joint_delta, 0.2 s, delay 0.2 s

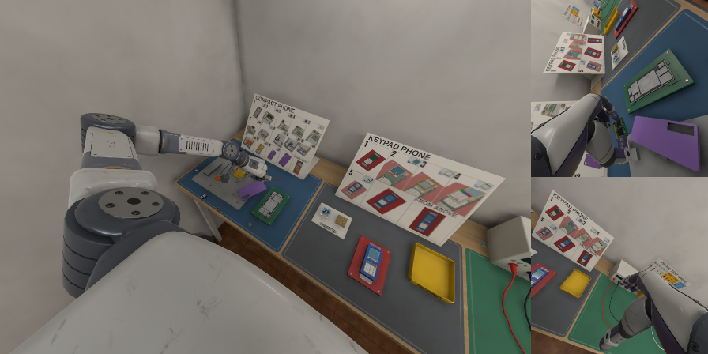R joints -10 77 46 125 -98 93 -155, 405 -425 1271, 0 0 -100, 100 0 0, 96, tips 15 -12 123, 21 106 124, 4 106 125, -13 107 122, -28 104 102. L joints 53 77 -86 97 108 -24 -76, 493 389 924, 31 15 -94, -39 92 2, 18, tips 17 -23 107, 17 -69 108, 6 -43 68, -10 -41 61, -22 -40 55. Torso joints 837. Head 39 50. Camera 110 48 1544, 50 40 -77, 62 -78 0

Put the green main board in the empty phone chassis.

R500500500500500500500500 L526421475530453456474496t501498499i500503499m500500500r500500500l500501500
